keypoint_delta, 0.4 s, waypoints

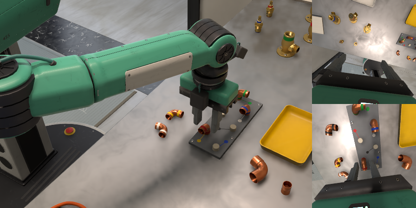R 78 645 620, -1 100 0, 80 0 -60, 33. L 243 443 974, 0 100 0, -52 0 -85, 110. Camera 688, -3 69 73, 100 5 0

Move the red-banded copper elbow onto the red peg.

R500513500 L500500500500500500500500500
